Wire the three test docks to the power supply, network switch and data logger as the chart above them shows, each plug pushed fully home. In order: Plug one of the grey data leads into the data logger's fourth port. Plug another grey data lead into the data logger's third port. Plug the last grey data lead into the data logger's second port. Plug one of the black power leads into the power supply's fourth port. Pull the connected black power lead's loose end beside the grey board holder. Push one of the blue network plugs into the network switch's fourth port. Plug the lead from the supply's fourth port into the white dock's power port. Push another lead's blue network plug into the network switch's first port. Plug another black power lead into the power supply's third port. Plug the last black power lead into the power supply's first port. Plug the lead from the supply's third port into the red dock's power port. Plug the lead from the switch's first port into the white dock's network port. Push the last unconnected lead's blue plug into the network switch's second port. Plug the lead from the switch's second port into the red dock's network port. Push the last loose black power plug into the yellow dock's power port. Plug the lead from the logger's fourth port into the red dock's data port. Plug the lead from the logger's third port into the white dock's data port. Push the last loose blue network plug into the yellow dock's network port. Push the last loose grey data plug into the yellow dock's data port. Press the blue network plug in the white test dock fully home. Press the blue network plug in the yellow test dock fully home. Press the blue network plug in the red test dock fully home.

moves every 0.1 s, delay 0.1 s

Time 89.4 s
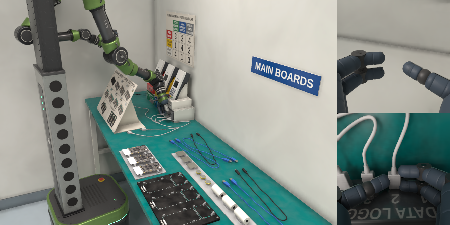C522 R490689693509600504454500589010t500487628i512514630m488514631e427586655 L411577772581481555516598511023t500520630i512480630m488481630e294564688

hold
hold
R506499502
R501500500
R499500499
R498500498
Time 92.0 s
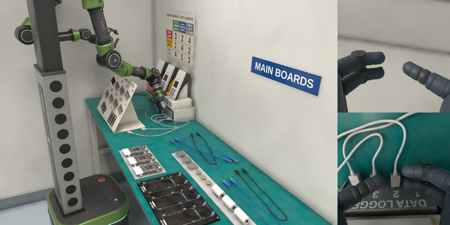C522 R485682690510599505454500589022t500480628i512519630m488519630e418589647 L411577772581481555515598511023t500520630i512480630m488481630e294564688

hold
hold
R499481499504503502500
R498461498508507504500
R500440496512511506500
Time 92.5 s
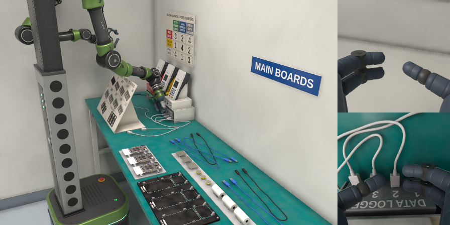C522 R485681690509599505454499589022t500480629i512519631m488519630e418589646 L411577772581481555515598511023t500520630i512480630m488481630e294564688

R501429495515513507500
R504422496517515507500
R505420498520517507500
R505419501524520507500
R505420503528522506500
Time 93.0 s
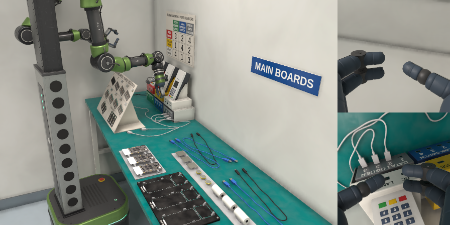C522 R486653690503597526473476593022t500480629i512519631m488519630e411591638 L411577772581481555516598511023t500520630i512480630m488481630e294564688

R503422506533526504500
R501426509537529502500
R497433510540532498500
R493442509542533494500
R488450504542534489500
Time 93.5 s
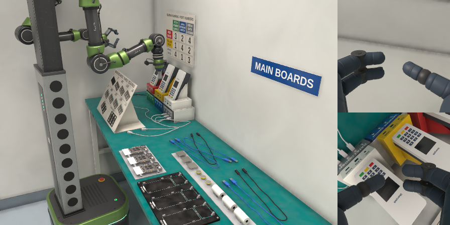C522 R487621693516575564507435575022t500480629i512519631m488519630e405591634 L411577772581481555515598511023t500520630i512480630m488481630e294564688

R484454497541534485500i500501500
R481452485539534481500
R479449473537534477500
R478445461532532476500
R477444454527528476500
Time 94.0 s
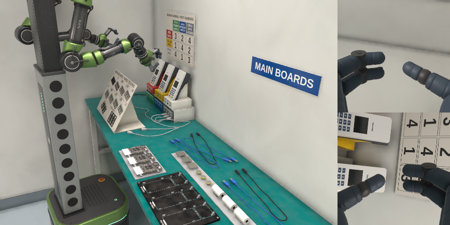C522 R482599691562525575513403522022t500480629i512520631m488519630e373584619 L411577772581481555516598511023t500520630i512480630m488481630e294564688

R476447453521524478500
R477455457516520480500
R483470471510513486500
hold
R498495495
